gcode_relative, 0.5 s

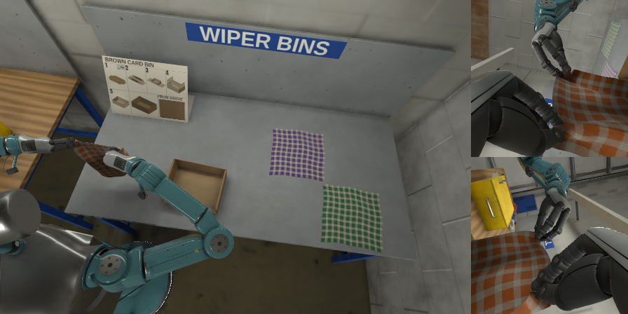R 428 -98 1176, 59 43 -68, -11 88 46, 0, tips 14 43 124, 24 46 124, 4 51 125. L 430 79 1177, 64 -38 -67, 2 88 -48, 0, tips 16 -42 123, 21 -56 126, 4 -51 123. Base. Camera 110 -547 1978, 44 5 -90, 20 -98 5

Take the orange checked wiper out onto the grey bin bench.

T1 G91 G1 X-12.0 Y1.8 Z-38.4 A11.7 B5.9 C2.4 S0.0
T2 G91 G1 X-13.9 Y3.0 Z-38.0 A-10.9 B4.7 C-3.3 S0.0
